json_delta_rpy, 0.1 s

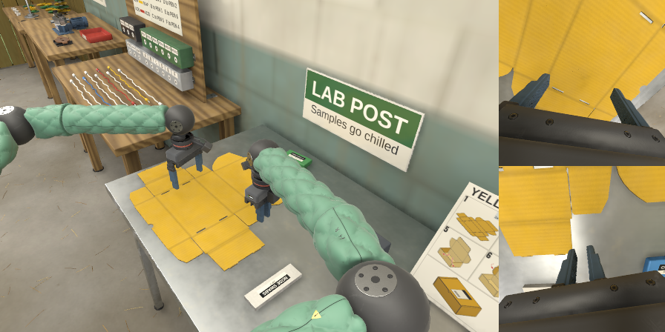R 828 -79 79, -1 0 -100, 100 -3 -1, 18. L 800 215 96, 0 0 -100, -100 -9 0, 103. Base. Camera 244 -524 787, 62 53 -59, 64 -77 -1

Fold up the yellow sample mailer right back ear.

{"right": {"position": {"x": 5.6, "y": 7.8, "z": -8.7}, "grip": 0.14}, "left": {"position": {"x": -1.6, "y": 9.1, "z": -9.3}, "rotation": {"roll": 0.0, "pitch": -0.2, "yaw": -3.9}, "grip": 0.91}}
